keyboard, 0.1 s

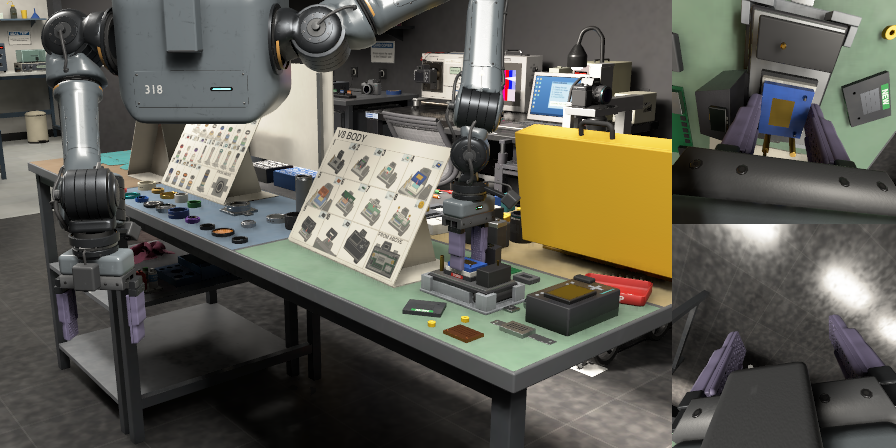R -351 437 1053, 0 100 0, -99 0 15, 94. L 244 443 1392, 1 100 0, -79 1 -62, 47. Base. Camera 1393, 0 26 97, 100 2 0

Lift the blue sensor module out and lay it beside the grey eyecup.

L> r3 x10
